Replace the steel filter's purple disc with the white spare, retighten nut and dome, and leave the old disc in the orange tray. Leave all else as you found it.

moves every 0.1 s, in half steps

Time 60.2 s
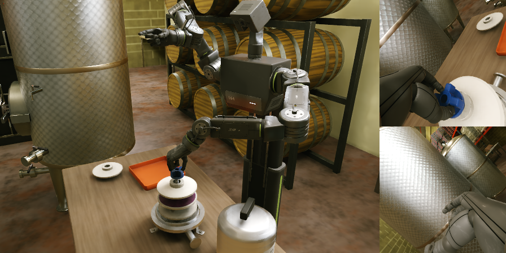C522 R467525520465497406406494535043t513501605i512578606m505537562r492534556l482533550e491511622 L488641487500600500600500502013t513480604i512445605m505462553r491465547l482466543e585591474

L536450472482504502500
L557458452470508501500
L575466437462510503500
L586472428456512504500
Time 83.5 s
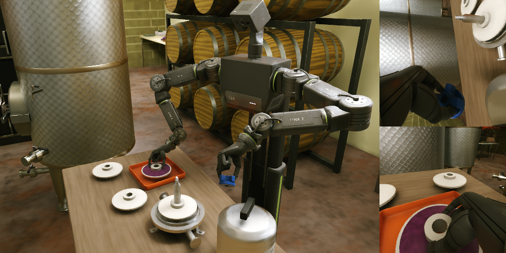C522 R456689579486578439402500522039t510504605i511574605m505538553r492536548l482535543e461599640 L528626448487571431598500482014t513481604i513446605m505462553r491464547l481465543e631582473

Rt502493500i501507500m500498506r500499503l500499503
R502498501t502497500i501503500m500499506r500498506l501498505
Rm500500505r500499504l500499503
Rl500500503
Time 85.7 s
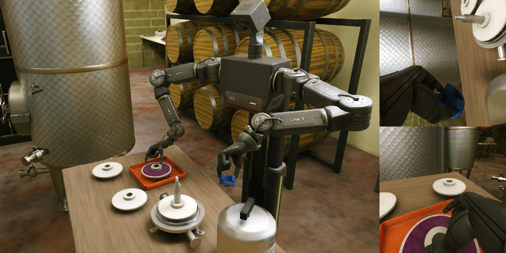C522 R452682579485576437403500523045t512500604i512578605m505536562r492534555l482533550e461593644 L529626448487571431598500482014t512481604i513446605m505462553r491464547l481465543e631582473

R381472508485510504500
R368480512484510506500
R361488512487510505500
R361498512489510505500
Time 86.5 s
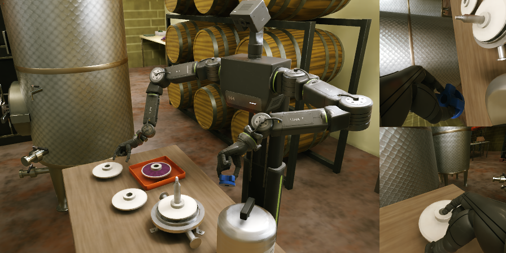C522 R409681581477568431405500532040t513503605i512575606m505537562r492534555l482533550e460592643 L529626448487571431598500482014t512481604i513446605m505462553r491464547l481465543e631582473

R393522507t500498500i500502500m500500501r499500500l501500500
R423516506m500500501r500500501l500500501
R456510504
hold
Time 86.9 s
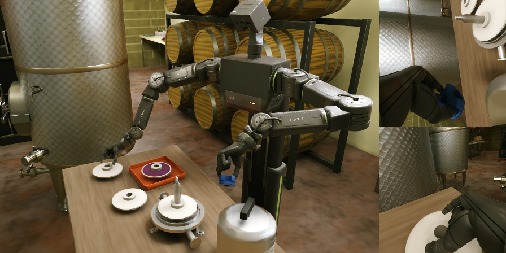C522 R394684582476568431406501534042t513502605i512577606m505537562r492534556l482533550e460597637 L528626448487571431598500482014t512481604i513446605m505462553r491464547l481465543e631582473

hold
R500500500499502502500
hold
hold
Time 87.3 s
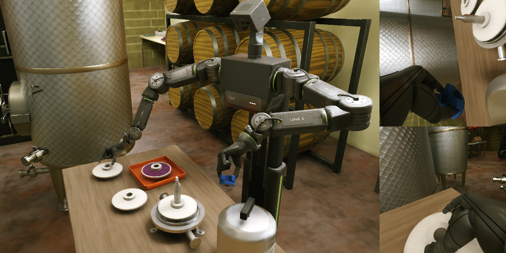C522 R393684582475568431406500535043t513501605i512577606m505537562r492534556l482533550e460597636 L529626448487571431598500482014t512481604i513446605m505462553r491464547l481465543e631582473

hold
R503508502
R503518502
R503530502 Lt502484496
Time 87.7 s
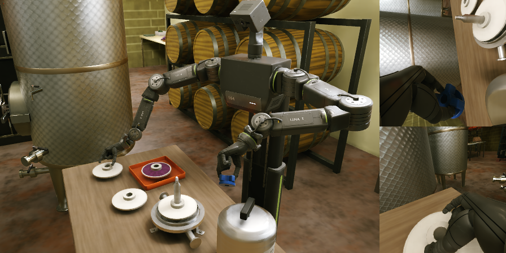C522 R393686582474568431406500535043t513501605i512577606m505537562r492534556l482533550e460599635 L529626448487571431598500482014t512481604i513446605m505462553r491464547l481465543e631582473

R503534502
R503532502
R503522502
R502512501
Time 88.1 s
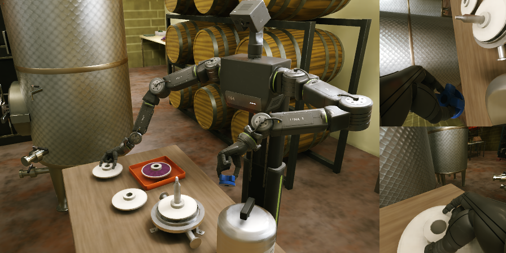C522 R393691582474568431406500535043t513501605i512577606m505537562r492534556l482533550e461603633 L528626448487571431598500482014t513481604i513446605m505462553r491464547l481465543e631582473

hold
hold
Rt500501500i500499500
R502502501501500498500t500507500i500494500
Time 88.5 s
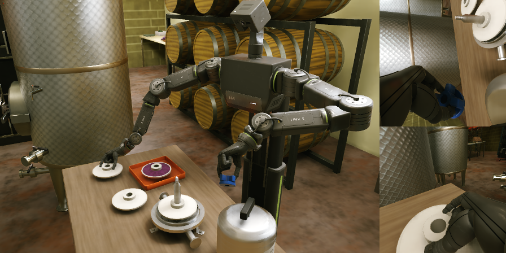C522 R393691582474568431406500535043t513501605i512577606m505537562r492534556l482533550e461603632 L529626448487571431598500482014t513481604i513446605m505462553r491464547l481465543e631582473

Rt500511500i500490500
Ri500490500
Rt499499500i500499500
Rt499508500i500493500m500500499r500500499l500500499
Rt500519498i501483498m500500497r500500497l501500498
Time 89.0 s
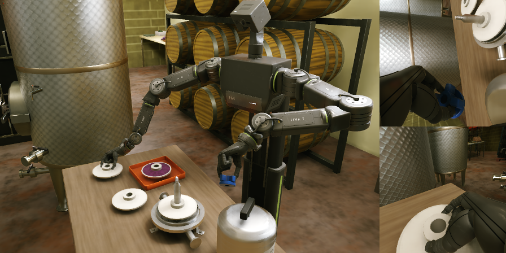C522 R393691582474568432406500535035t514506605i513570606m505537561r492534555l482533550e461603632 L529626448487571431598500482014t513481604i513446605m505462553r491464547l481465543e631582473

Rt501527496i502475495
Rm500500497l501500498
R501498503t501529494i502473493m500500497r500500498l501500498
R501492503t501530494r500500498
R501476503m500500497r500500498l500500498
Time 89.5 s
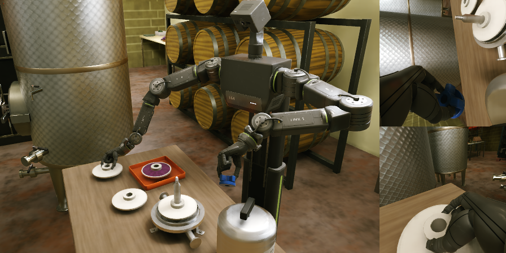C522 R393691582474568431406500535031t514508605i513567606m505537557r492534552l483533547e461603632 L529626448487571431598500482014t513481604i513446605m505462553r491464547l481465543e631582473

R502460501t501529494r500500498l500500498
R504452501
R504454501m500500498r499500498l500500498
R504468501
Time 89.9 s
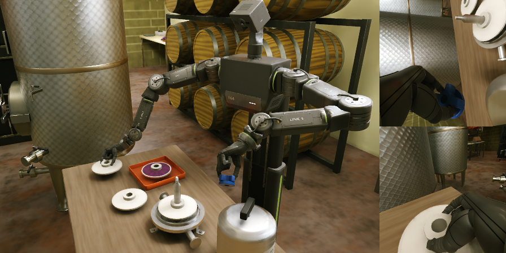C522 R393685582475568432406500535031t513508605i512568605m505537555r492534550l483533545e460598636 L528625448487571431598500482014t513481604i513446605m505462553r491464547l481465543e631582473

Rm500501498r500501498
hold
hold
hold
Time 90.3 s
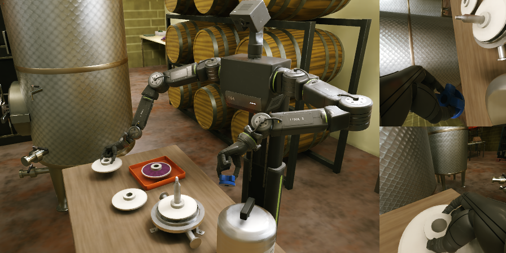C522 R393683582475568432406500535032t513508605i512568605m505538553r492534548l482533544e460596637 L528626448487571431598500482014t513481604i513446605m505462553r491464547l481465543e631582473

Rr499501499l500501499
hold
hold
R502496501
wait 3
R514490490
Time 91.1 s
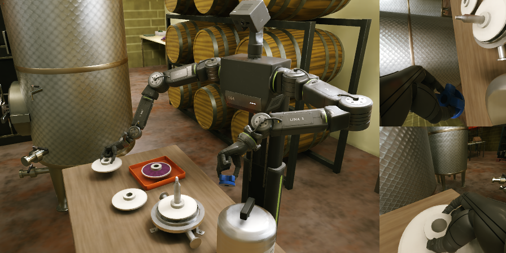C522 R393683582475568431406500535032t513508605i512568605m505538553r491535548l482534543e460596637 L528626448487571431598500482014t513481604i513446605m505462553r491464547l481465543e631582473

R527480478500496500500
R550464455500492500500
R570452434500488500500e492462502
R585442418500484500500e491456499
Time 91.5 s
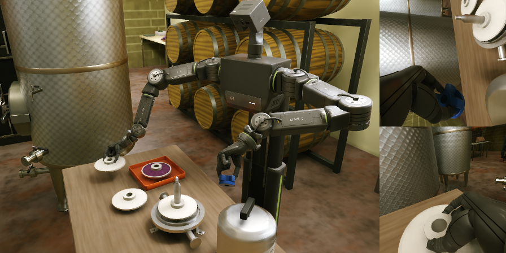C522 R401677575477568431405500531031t513509605i512568605m505538553r491535548l482534543e459592638 L528625448487571431598500482014t513481604i513446605m505462553r491464547l481465543e631582473

R593436411499482502500
R596432406500482500500 Lt500485496
R597432404500482500500
R597430404500482500500
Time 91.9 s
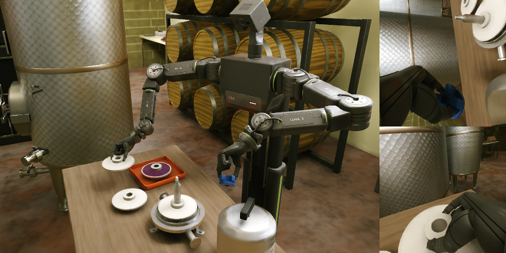C522 R416667560484568429403500522031t513509605i512568605m505538553r491535548l482534543e457586637 L529626448487571431598500482014t512481604i513446605m505462553r491464547l481465543e631581473

R598432407500480500500e484436435
R598432407500480500500e486434425 Le498500499
R598432407500482500500e492438419
R596432406500482500500e497438416
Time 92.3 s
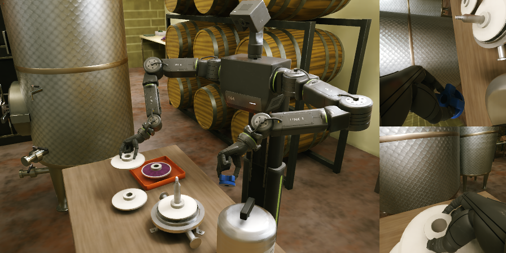C522 R431657544491568428401500512031t513509605i512568605m505538553r491535548l482534543e455576626 L529626448487571431598500482014t512481604i513446605m505462553r491464547l481465543e631581473

R596432406500482500500e502440412
R596432406500482500500e508440411
R596432406500482500500e513442410
R598432407500482500500e521442405
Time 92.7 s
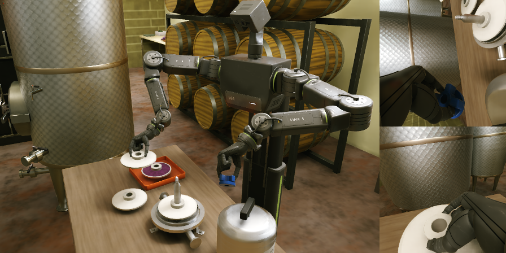C522 R447646529498569427400500503031t513509605i512568605m505538553r491535548l482534543e456566612 L529626448487571431598500482014t512481604i513446605m505462553r491464547l481465543e631581473

R598434407500482500500e527442407
R597442409500482500500e532450408
R594450409500482500500e536460408
R592466412498482499500e538474409
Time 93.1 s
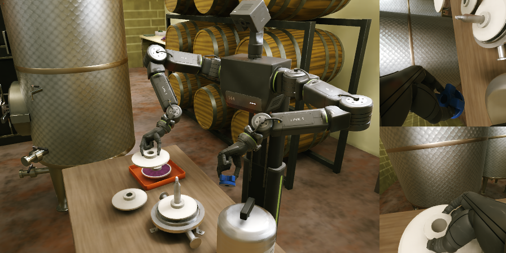C522 R462637513505569428400500493031t513509605i512568605m505538553r491535548l482534543e460558598 L529626448487571431598500482014t512481604i513446605m505462553r491464547l481465543e631581473

R588480415498484499500
R586492416498484499500
R585498418500484500500
R583500421500484500500
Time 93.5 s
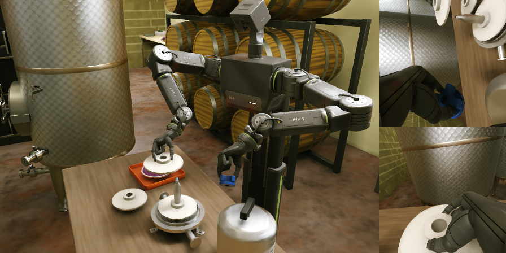C522 R476636499511569428401500484031t513509605i512568605m505538553r491535548l482534543e467556584 L529626448487571431598500482014t512481604i513446605m505462553r491464547l481465543e631581473

R580500426500486500500e550504423 Lt502484496
R566498439498488499500e546502437
R549498456
R529498476
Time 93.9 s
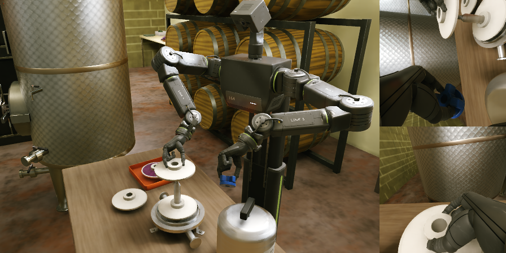C522 R486636489516568429402500478031t513509605i512568605m505538553r491535548l482534543e474556573 L529626448487571431598500482014t513481604i513446605m505462553r491464547l481465543e631581473

R513498492499498502500
hold
hold
hold
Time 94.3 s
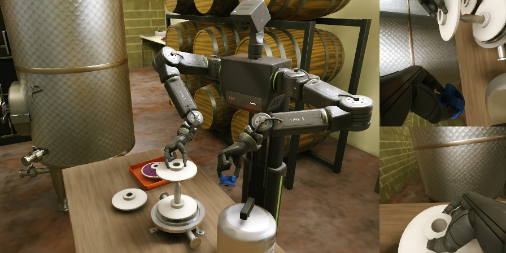C522 R487636488516568429402499478031t513509605i512568605m505538553r491535548l482534543e475557571 L529626448487571431598500482014t513481604i513446605m505462553r491464547l481465543e631581473

hold
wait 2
R498498506
hold
hold
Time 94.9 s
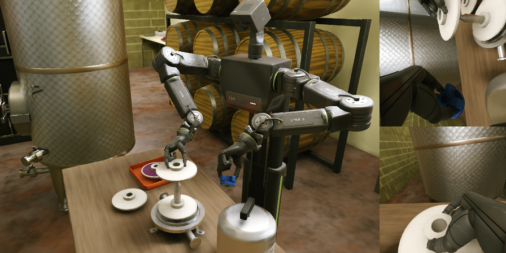C522 R487636488516568429402499478031t513509605i512568605m505538553r491535548l482534543e475557571 L529626448487571431598500482014t513481604i513446605m505462553r491464547l481465543e631581473

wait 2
R499506502
R500512500
R500524500
R502534501
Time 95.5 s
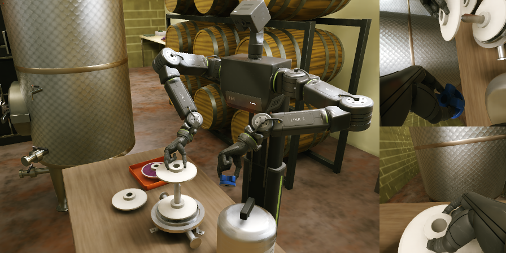C522 R487638488516568429403499478031t513509605i512568605m505538553r491535548l482534543e475558571 L529626448487571431598500482014t513481604i513446605m505462553r491464547l481465543e631581473

R501542503
R499550504
R499556504
R501562506
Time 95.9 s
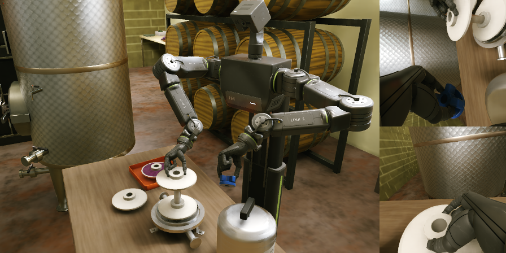C522 R487646488516568429403499478031t513509605i512568605m505538553r491535548l482534543e475564569 L529626448487571431598500482014t513481604i513446605m505462553r491464547l481465543e631581473

R501566506
R501568506
R499570504e499572497 Le496502499
R501570503e497578505
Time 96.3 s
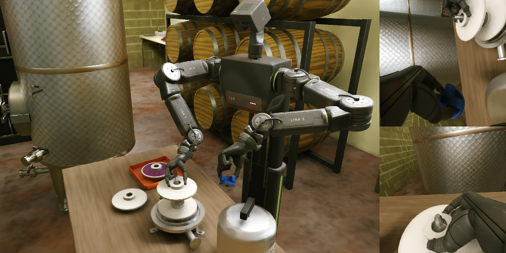C522 R487657488516568429403499478031t513509605i512568605m505538553r491535548l482534543e476574567 L529626448487571431598500482014t513481604i513446605m505462553r491464547l481465543e631581473

R499562504e495572507
R499552504t501522496i502480496r500501499l500501500 Le498502499
Rt501507500i501493500r500501500
R501510503t500499500i500501500r500499500l500499500
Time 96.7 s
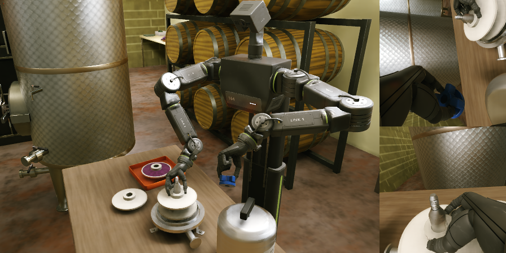C522 R487666488516568429403499478032t513508605i512568605m505538553r491536547l482535543e476583568 L529626448487571431598500482014t513481604i513446605m505462553r491464547l481465543e631582473

R501500506t500499500r500499500l500499500
R501498503i499501500
R501496503t499499500i500501500
Rt499496500i500505500r500500501
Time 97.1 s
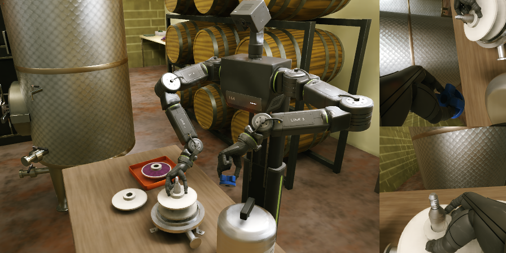C522 R487666488516568429402499478035t513506605i512570606m505538553r491535547l481534543e476583568 L529626448487571431598500482014t513481604i513446605m505462553r491464547l481465543e631582473

Rt499491499i500510499m500499504r500499503l501500501
Rt500494500i500508500m500498506l501499504
Rt500497500m500499507r500499506
Rm500500505
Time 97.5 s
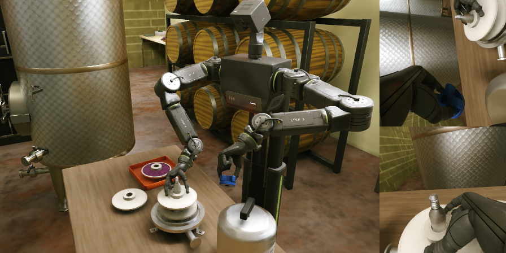C522 R487666488516568429402499478046t513499605i512579605m505536558r492534551l482533546e476583567 L529626448487571431598500482014t513481604i513446605m505462553r491464547l481465543e631582473

Rt500501500i500499500m500501504
Rr500500502l500500501
Rl500500501
Rl500500501
Rr500500501l500500501
Rl500500501
R499492504l500500501
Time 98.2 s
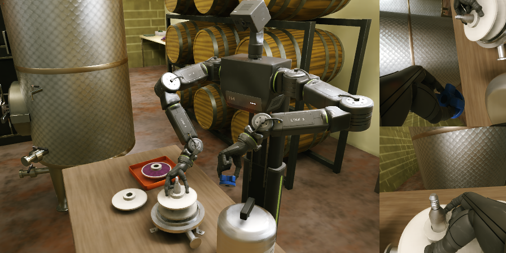C522 R487666488516568429402499478045t513500605i512578605m505537562r492533555l482533549e476583568 L529626448487571431598500482014t513481604i513446605m505462553r491464547l481465543e631582473

R499480504l501500501
R501456503
R499430502
R498410503l500500501
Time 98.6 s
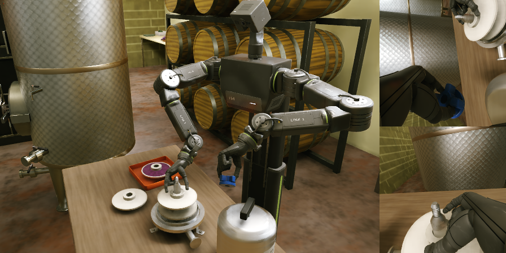C522 R487660488516568429402499478045t513500605i512578605m505537562r492533556l482533549e475578568 L529626448487571431598500482014t513481604i513446605m505462553r491464547l481465543e631582473

R493400507
R478408519500502500500
R453428533501506498500
R427454550501510498500
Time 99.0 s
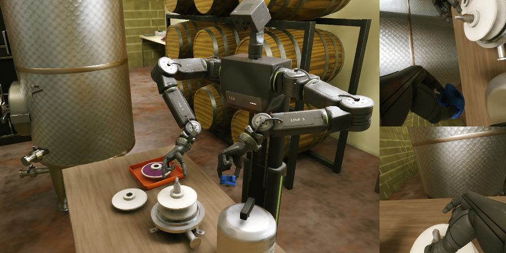C522 R484646490515568429402499479045t513500605i512578605m505537562r492533556l482533550e472566573 L529626448487571431598500482014t513481604i513446605m505462553r491464547l481465543e631582473

R404476563500514500500
R392498569498516499500
R392516569498516499500
R399544566500516500500t500502500i500498500
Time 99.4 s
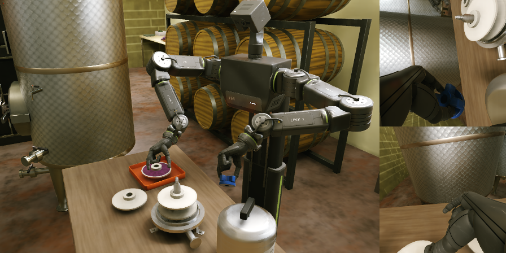C522 R468644500510568427401500487045t513500605i512578605m505537562r492533556l482533550e465563583 L529626448487571431598500482014t513481604i513446605m505462553r491464547l481465543e631582473

R408568560500514500500t500508501i500491501m500500499r500501499l500500499
R414590555500514500500t500503500i500497500m500499500r500501500l500500499
R419602554500512500500t500499500i500502500l501500500
R421608552500512500500m500500501l500500501
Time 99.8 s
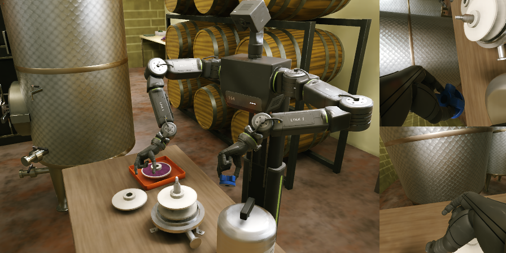C522 R453657508505568427400501494039t513504605i512574606m505536562r492534555l482533549e461572589 L529626448487571431598500482014t513481604i513446605m505462553r491464547l481465543e631582473

R423608552500512500500
R423608552500512500500r500499500
R427606550502512501500e504594519
R436592544501510503500e506590523
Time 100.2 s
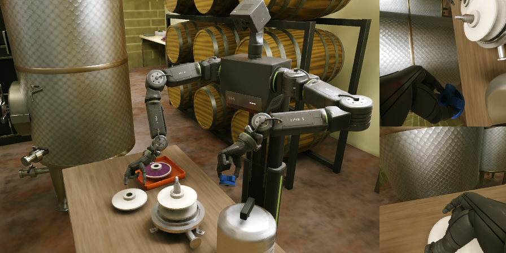C522 R440674516500568427400501500043t513501605i512577606m505537563r492534556l482533550e461586592 L529626448487571431598500482014t513481604i513446605m505462553r491464547l481465543e631582473

R451572537501508503500
R467546526500506500500
R484524513500504500500
hold
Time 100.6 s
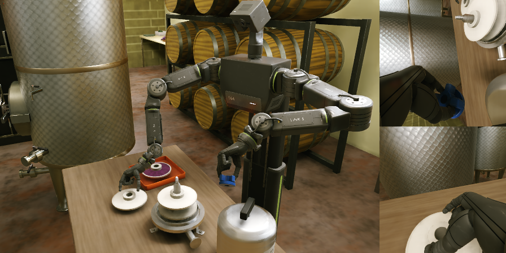C522 R434684520497568427400500504043t513501605i512577606m505537563r492533556l482533550e461595595 L529626448487571431598500482014t513481604i513446605m505462553r491464547l481465543e631582473

hold
hold
R501498503
R501500503
R499508504
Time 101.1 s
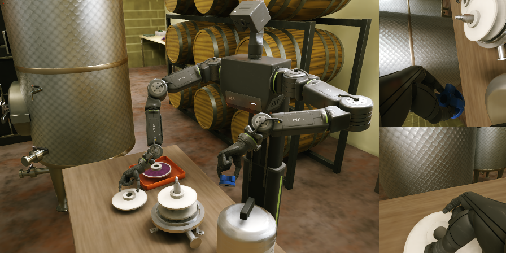C522 R433684520497568427400500504043t513501605i512577606m505537563r492533556l482533550e462595595 L529626448487571431598500482014t513481604i513446605m505462553r491464547l481465543e631582473

R498518503
R499528502
R501534503
R501532503
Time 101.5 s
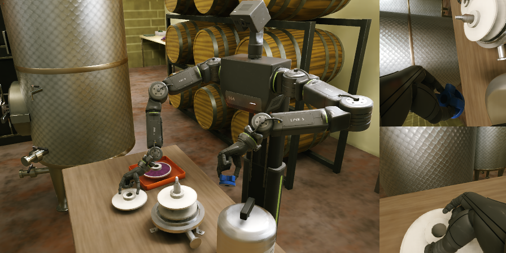C522 R433688520497568427400500504043t513501605i512577606m505537563r492533556l482533550e463599594 L529626448487571431598500482014t513481604i513446605m505462553r491464547l481465543e631582473

R501526503
hold
hold
hold
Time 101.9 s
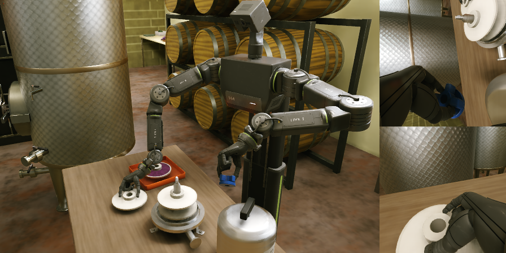C522 R433691520497568427400500504044t513501605i512577606m505537562r492533556l482533550e464602594 L529626448487571431598500482014t513481604i513446605m505462553r491464547l481465543e631582473

Rt500502500i500499500
Rt500507500i500493500
Rt500511500i500490500
Rt499511500i500490500
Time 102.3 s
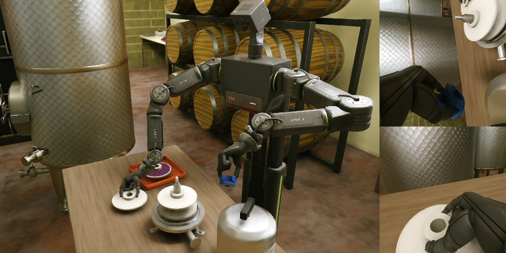C522 R433691520497569427400500504036t514506605i513572606m505537562r492533556l482533550e464602593 L529626448487571431598500482014t513481604i513446605m505462553r491464547l481465543e631582473

Rt499502500i500495500
Rt499508500i500493500m500500499r500500499l501500499
Rt500518498i501483498m500500497r500500498l501500498
Rt501527496i502475495r500500497
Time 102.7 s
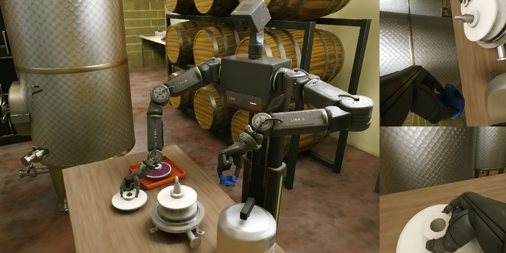C522 R433691520497568427400500504032t514508605i513569606m505537561r492533554l482533549e464602593 L529626448487571431598500482014t513481604i513446605m505462553r491464547l481465543e631582473

Rm500500497l501500498
R499498504t501529494i502472493m500500497r500500498l501500498
R499492504r500500498
R499476504m500500497r500500498l500500498
R501460503r500500498l500500498
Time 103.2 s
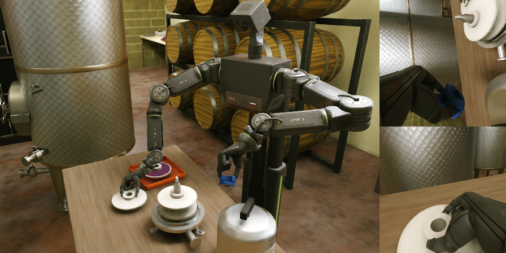C522 R433690521497568427400500505031t513509605i512568605m505537557r492533552l483533547e464601594 L529626448487571431598500482014t513481604i513446605m505462553r491464547l481465543e631582473

R502452501
R503454502m500500498r500500498l500500498
R501468503
hold
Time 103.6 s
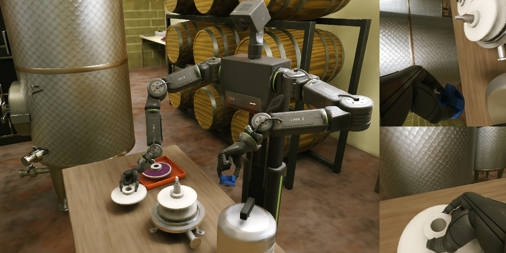C522 R433683521497568427400500505031t513509605i512568605m505537554r492533549l482533545e461595596 L529626448487571431598500482014t513481604i513446605m505462553r491464547l481465543e631582473

Rm500501498r500501499l500501499
hold
hold
hold
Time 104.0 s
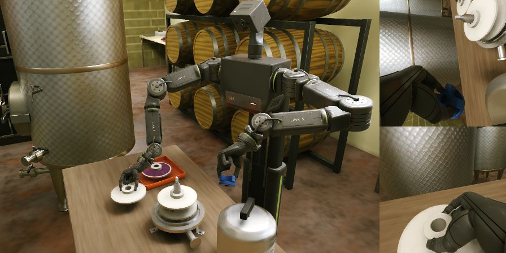C522 R433683521497568427400500504032t513509605i512568605m505538553r492534548l482534544e461594596 L529626448487571431598500482014t513481604i513446605m505462553r491464547l481465543e631582473

R508484498r499501499l500501499
R517468492500498500500
R530438484500496500500
R543412476500494500500
